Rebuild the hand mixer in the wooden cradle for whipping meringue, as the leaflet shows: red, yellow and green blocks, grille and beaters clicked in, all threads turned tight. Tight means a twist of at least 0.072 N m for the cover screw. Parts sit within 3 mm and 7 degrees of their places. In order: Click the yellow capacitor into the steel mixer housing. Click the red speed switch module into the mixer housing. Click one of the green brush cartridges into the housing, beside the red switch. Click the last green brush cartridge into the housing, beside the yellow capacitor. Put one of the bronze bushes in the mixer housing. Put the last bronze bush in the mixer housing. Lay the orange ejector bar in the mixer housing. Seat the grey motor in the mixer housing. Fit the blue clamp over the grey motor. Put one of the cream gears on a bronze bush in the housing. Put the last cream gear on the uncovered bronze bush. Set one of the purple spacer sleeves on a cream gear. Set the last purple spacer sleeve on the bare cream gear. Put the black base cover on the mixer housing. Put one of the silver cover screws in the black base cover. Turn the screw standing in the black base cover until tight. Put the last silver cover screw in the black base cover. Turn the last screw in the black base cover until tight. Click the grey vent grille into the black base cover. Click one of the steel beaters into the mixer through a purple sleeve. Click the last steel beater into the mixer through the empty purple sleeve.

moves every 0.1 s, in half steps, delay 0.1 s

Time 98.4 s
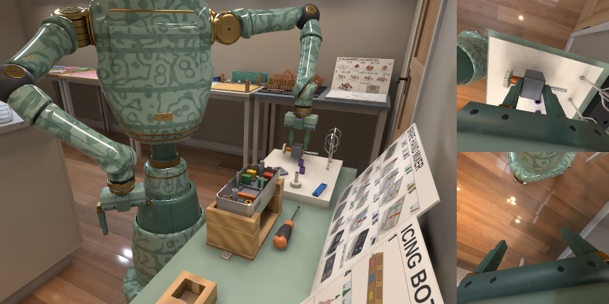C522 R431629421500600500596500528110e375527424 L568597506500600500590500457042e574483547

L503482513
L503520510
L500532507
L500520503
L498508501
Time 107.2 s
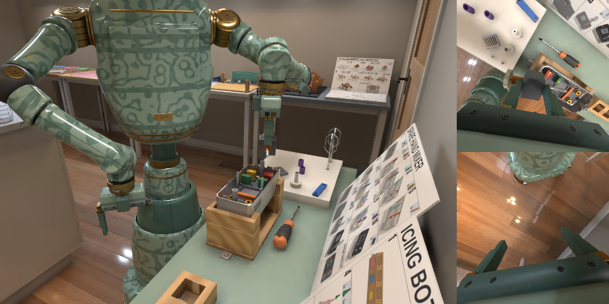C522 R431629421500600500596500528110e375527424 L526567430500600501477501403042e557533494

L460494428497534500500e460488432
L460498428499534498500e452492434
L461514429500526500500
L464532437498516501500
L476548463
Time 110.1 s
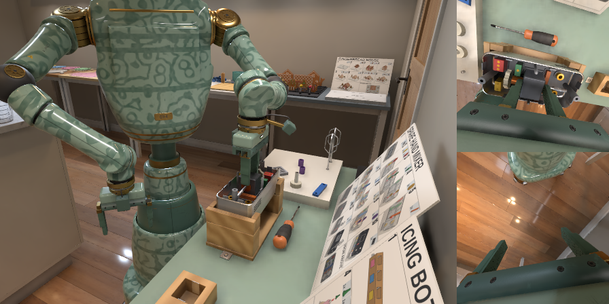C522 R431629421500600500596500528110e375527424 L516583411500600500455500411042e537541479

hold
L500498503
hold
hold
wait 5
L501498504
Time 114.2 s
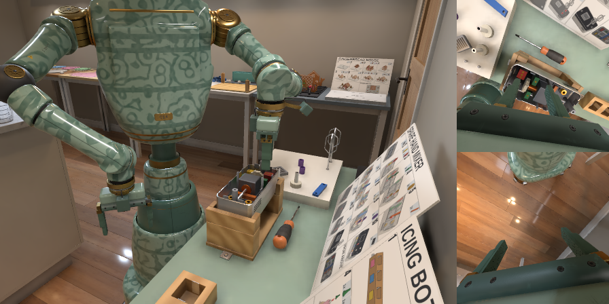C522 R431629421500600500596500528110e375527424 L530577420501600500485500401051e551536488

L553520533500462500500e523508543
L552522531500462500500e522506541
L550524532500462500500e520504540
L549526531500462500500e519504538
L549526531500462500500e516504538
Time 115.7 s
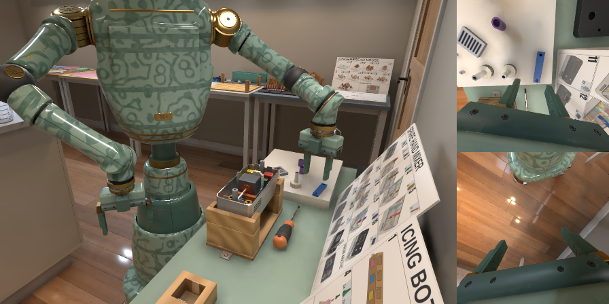C522 R431629421500600500596500528110e375527424 L570599444500600501578500438051e562539516

L517536512499492498500
L506528505
hold
L500502500
hold
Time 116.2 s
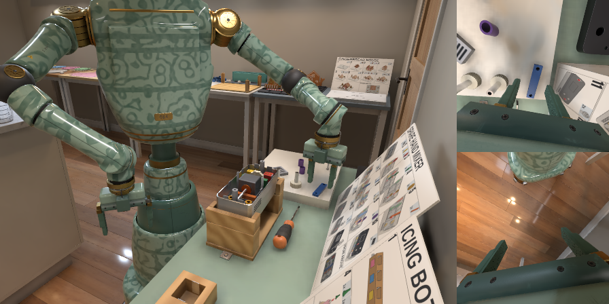C522 R431629421500600500596500528110e375527424 L572605446501600500580500441051e561541516

hold
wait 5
L500512500500500500479
L503522500
L503524500
L502520499
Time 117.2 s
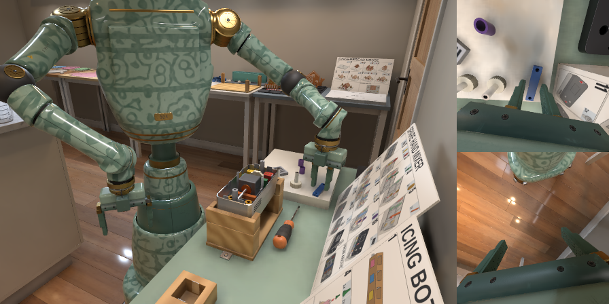C522 R431629421500600500596500528110e375527424 L573609446500600500580500441030e560542516

L500510500
hold
hold
L498500501498500501478
hold
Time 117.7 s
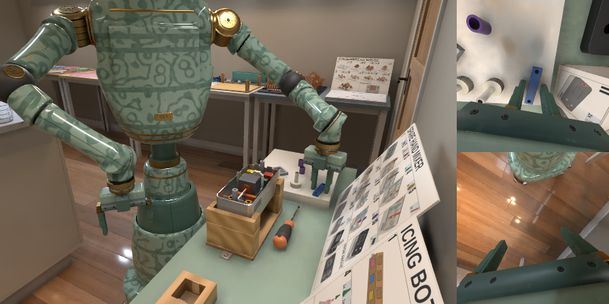C522 R431629421500600500596500528110e375527424 L573610446500600500580500441017e559542516

L500500500500500500500
hold
hold
hold
L497482500
L493462498500504500500
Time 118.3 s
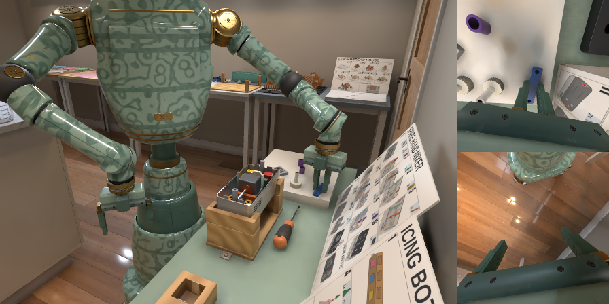C522 R431629421500600500596500528110e375527424 L572609445500600500580500441017e560542516

L481448489500516500500
L467444480500526500500
L459446476500532500500
L457454477501536502500e496498478
L456458476501536502500
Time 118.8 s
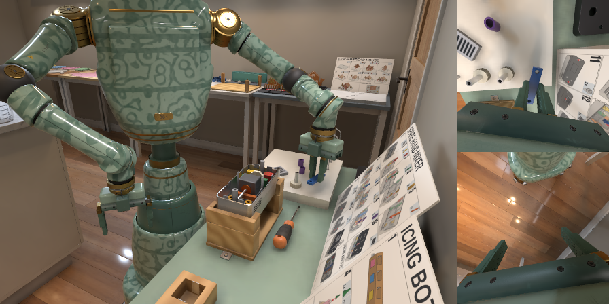C522 R431629421500600500596500528110e375527424 L564596441500600500564500423017e561539513

L455458474500536500500
L455458474500538500500
L455460474500538500500
L455460474500536500500
L455462474500536500500
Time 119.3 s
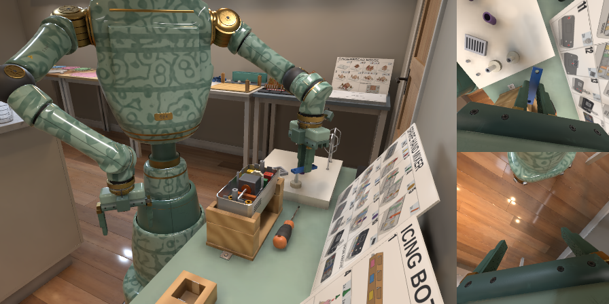C522 R431629421500600500596500528110e375527424 L553586434501600500537500407017e560537505

L454464473500536500500
L451468472500536500500
L448472472500536500500
L447476470500536500500
L446480469500536500500
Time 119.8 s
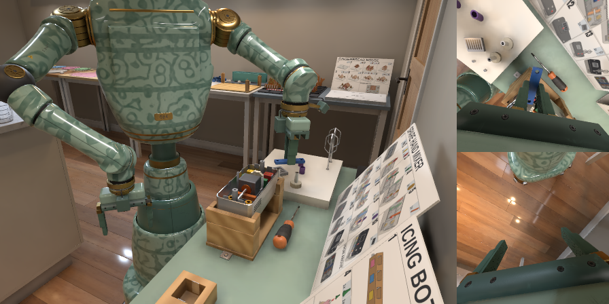C522 R431629421500600500596500528110e375527424 L540578427501600500504500400017e556536495

L446482469498536501500
L446486469498536501500e466506458
L444488470500536500500
L446492469500534500500
L448496472500532500500
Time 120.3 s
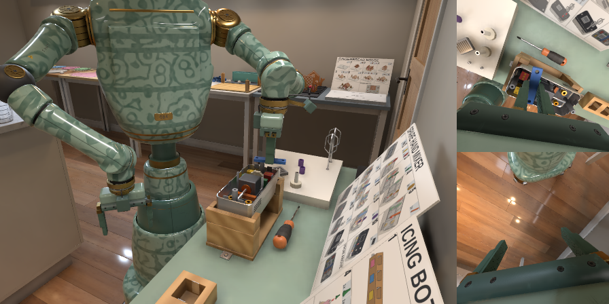C522 R431629421500600500596500528110e375527424 L526574418500600500471500404017e547536483

L452504474498526501500
L460514478497516500500
L475520487499508498500
L489520496
L497512500
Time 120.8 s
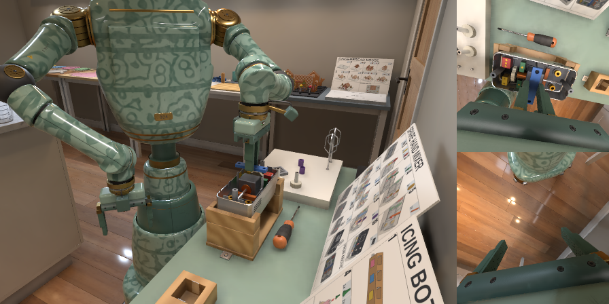C522 R430629421500600500596500528110e375527424 L516577412501600500455500411017e540538478

hold
hold
hold
L501500502
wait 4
L500500500
L500504500
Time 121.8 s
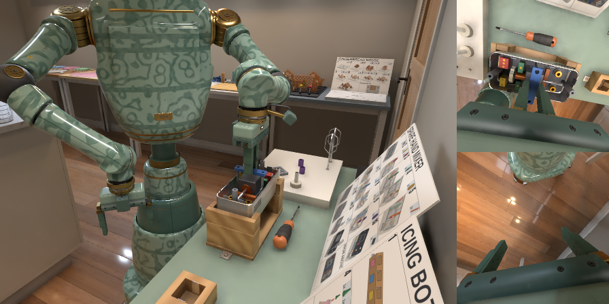C522 R431629421500600500596500528110e375527424 L516578412501600500455500411017e540538479

L500508500
L500508500
L500508503
L500508503
L501508502
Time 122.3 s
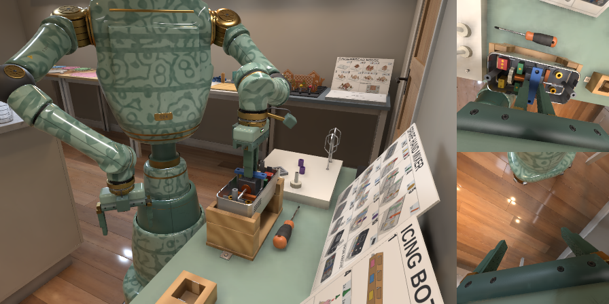C522 R431629421500600500596500528110e375527424 L516581412501600500455500411017e539540479

L500508500
L500506500e492510503
hold
hold
L500502500500500500510
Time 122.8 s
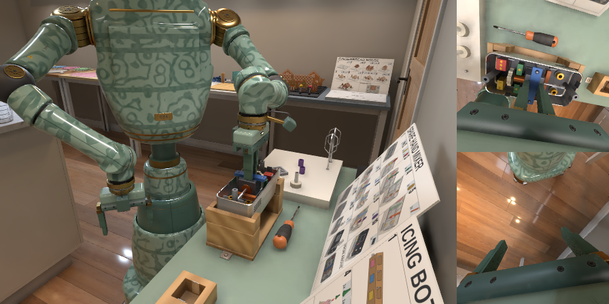C522 R430629421500600500596500528110e375527424 L516582412500600500455500411017e538541479

L500502500500500500509
hold
hold
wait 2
L498484501
L501468504
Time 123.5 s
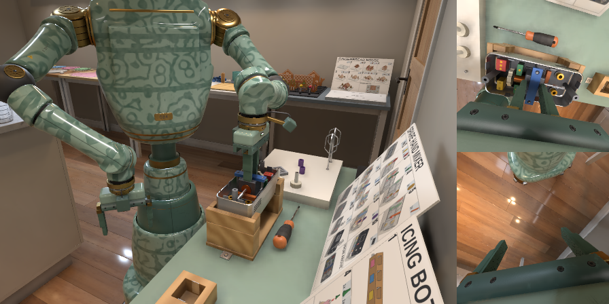C522 R431629421500600500596500528110e375527424 L516581412500600500455500411026e538540479

L511462521
L523466543
L538482569
L549500591
L554512600
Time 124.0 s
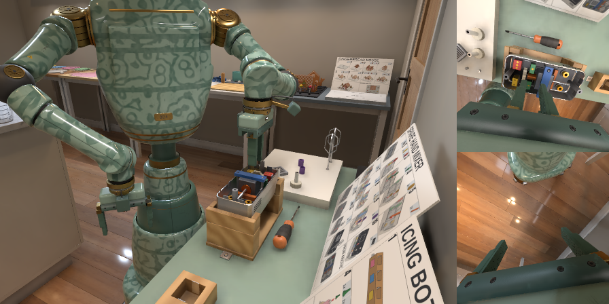C522 R431629420500600500596500528110e375527424 L522575423501600499455499411026e551538490

L554520600e554508600
L551530597e542510604
L550538595e533508606
L548546589501498502500e524504603
L542550578e513502593
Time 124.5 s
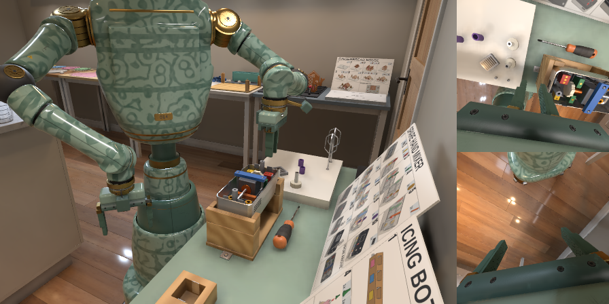C522 R431629421500600500596500528110e375527424 L537583451500600499455499411026e562540518

L531552560503500500500e504504570
L520550540e497510548
L510540520
L503528508
L500514503
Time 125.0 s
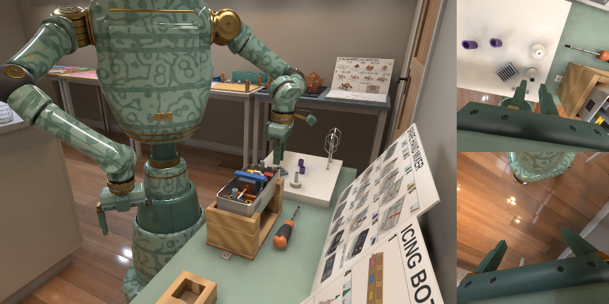C522 R431629421500600500596500528110e375527424 L542595460500600500455500411026e561542529

hold
hold
hold
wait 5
L502510499
L504520499
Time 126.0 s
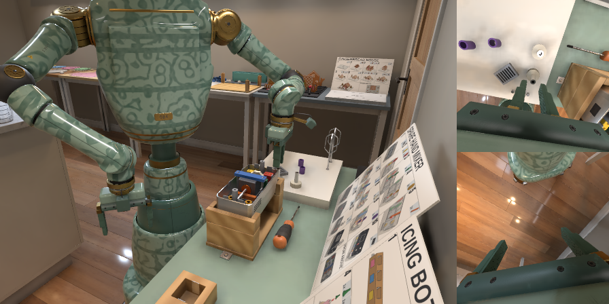C522 R431629421500600500596500528110e375527424 L542596460500600500455500411026e561543529

L503530500
L501534502
L501528502
L500518500
hold
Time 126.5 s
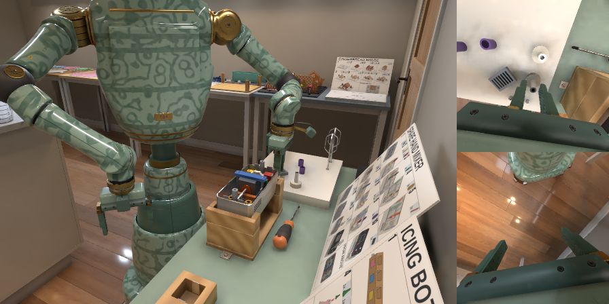C522 R431629421500600500596500528110e375527424 L543603460500600501455500411026e558546530

L498502501
hold
hold
L500500500499500498474
hold
hold
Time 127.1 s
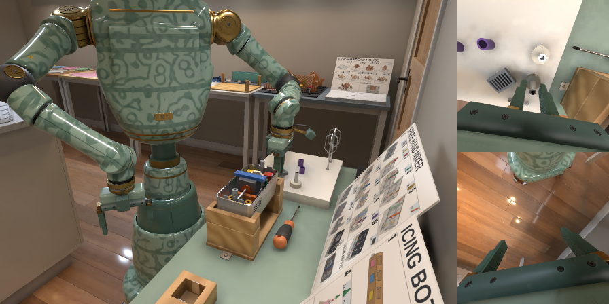C522 R431629421500600500596500528110e375527424 L542604460500600500455500411026e558546530

hold
hold
hold
hold
hold
L500478500
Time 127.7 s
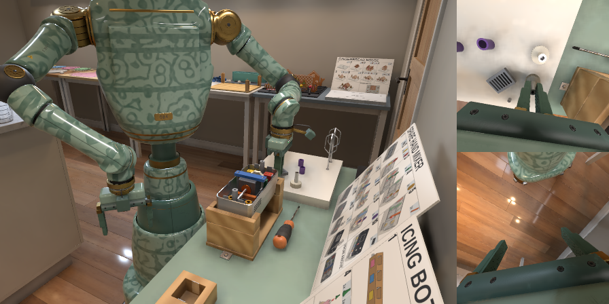C522 R431629421500600500596500528110e375527424 L542604460500600500455500411011e558546530

L500456500
L495440491
L490432477
L481426459501500502500
L475424444e502486428
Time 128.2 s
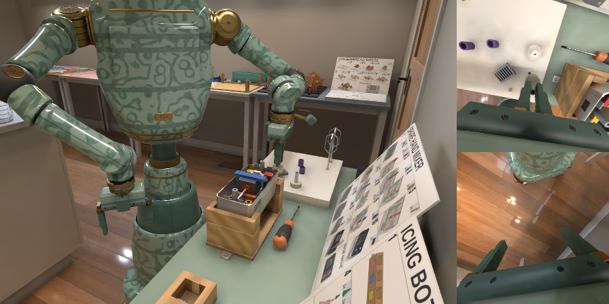C522 R431629421500600500596500528110e375527424 L540586454500600500455500411011e562540524

L470426435e495484415
L469426433e493476412
L470426432
L468432429
L465454421
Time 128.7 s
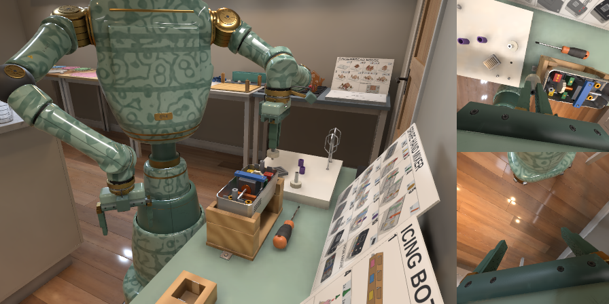C522 R431629421500600500596500528110e375527424 L532569437500600500455500410011e560533500

L459478413
L457492407
L457498407e431504417
L457502407e423506423
L459504408496500498500e417500428
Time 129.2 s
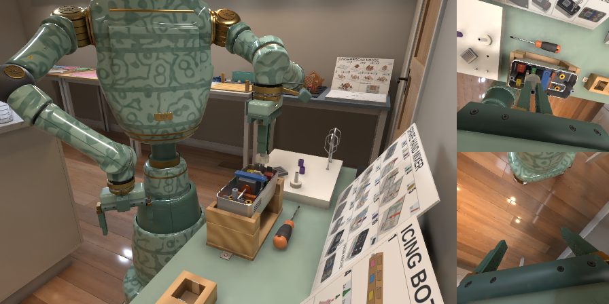C522 R431629421500600500596500528110e375527424 L521567412500600501456501410011e544531477

L463514415
L467526427
L477540454
L489546479
L498542494
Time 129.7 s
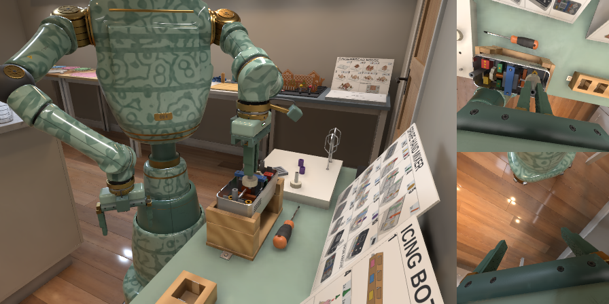C522 R430629420500600500596500528110e375527424 L514574396500600500456500410011e528531466

L502530499
L501516502
hold
hold
hold
hold
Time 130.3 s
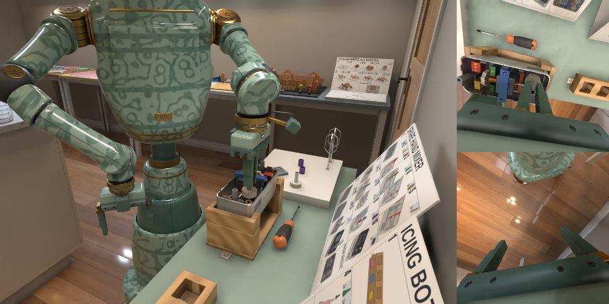C522 R431629421500600500596500528110e375527424 L515578396500600500456500410011e527533467

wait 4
L498500501
L498504501
L497508500499502498500
L498510501
L498508501
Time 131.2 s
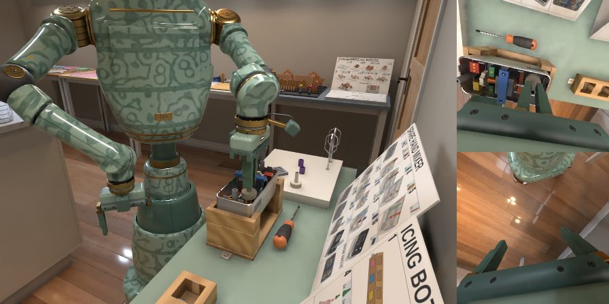C522 R431629421500600500596500528110e375527424 L514580396501600499455500411011e527533467

L500508500
L500508500
L500508500
L501508502
L500508503
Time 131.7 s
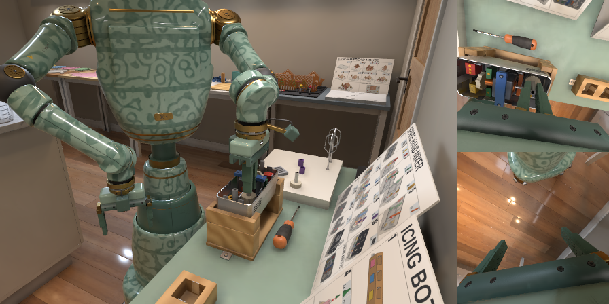C522 R431629421500600500596500528110e375527424 L514582396501600499455500411011e526534467

hold
L500502500
hold
hold
L500502500500500500513
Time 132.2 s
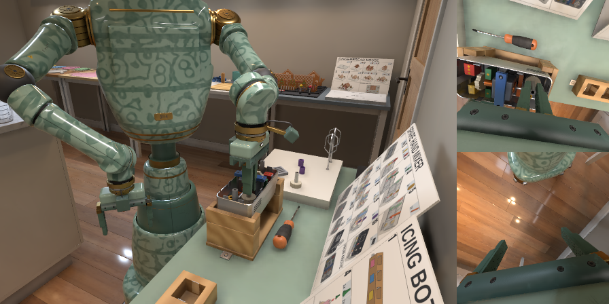C522 R430629421500600500596500528110e375527424 L514583396501600499455500411011e526534467

hold
hold
hold
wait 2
L500484500
L498470501
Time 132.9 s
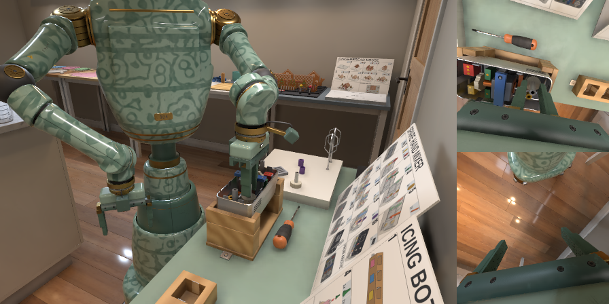C522 R431629421500600500596500528110e375527424 L514583396501600499455500411024e526534467

L498464501
L501466504
L512468516
L523472533
L540490555
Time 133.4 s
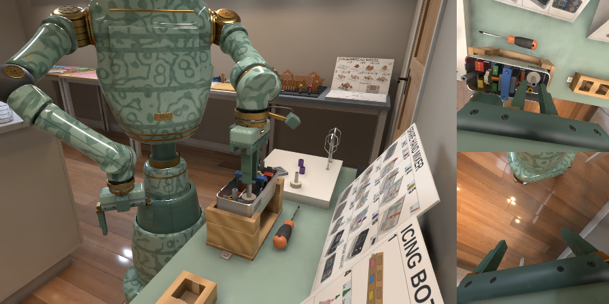C522 R430629420500600500596500528110e375527424 L516574398501600499455499411024e531533469

L553508573
L559520583
L560522585504498502500
L559524583e555522579
L559524583
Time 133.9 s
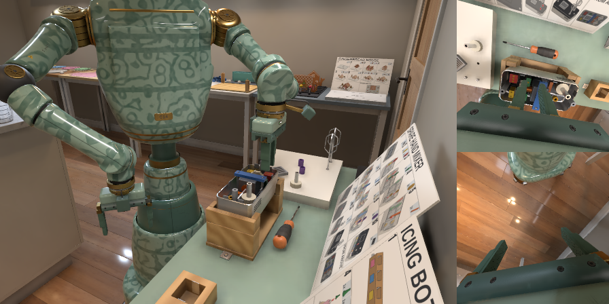C522 R431629421500600500596500528110e375527424 L530577418501600499455500410024e548539488

L560526585
L559526583501500502500
L559526583
L559526581e530502588
L554530574e521502583
